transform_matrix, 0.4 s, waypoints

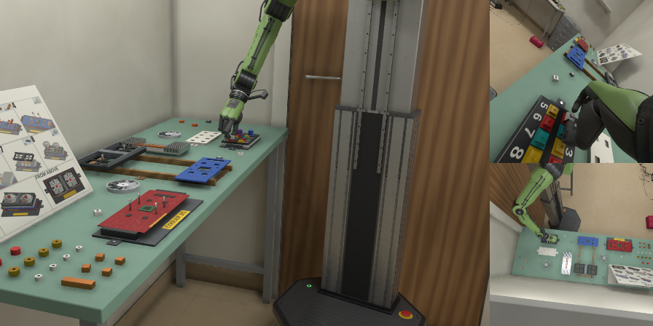R 95 -450 27, 5 -12 -99, 99 16 3, 10, tips 18 29 107, 18 65 108, 6 44 72, -10 40 64. Base. Camera 1590 468 454, -83 -48 -28, -50 86 3
matrix: -0.154 0.987 0.046 0.095 0.980 0.159 -0.120 -0.450 -0.126 0.027 -0.992 0.027; gripper: 0.010; thumb: 0.018 0.029 0.107; index: 0.018 0.065 0.108; middle: 0.006 0.044 0.072; ring: -0.010 0.040 0.064
base: 0.000 0.000 0.000

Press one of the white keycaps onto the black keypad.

matrix: -0.147 0.988 0.038 0.094 0.984 0.150 -0.100 -0.450 -0.104 0.022 -0.994 0.034; gripper: 0.008; thumb: 0.018 0.031 0.107; index: 0.018 0.063 0.108; middle: 0.006 0.044 0.074; ring: -0.010 0.040 0.065
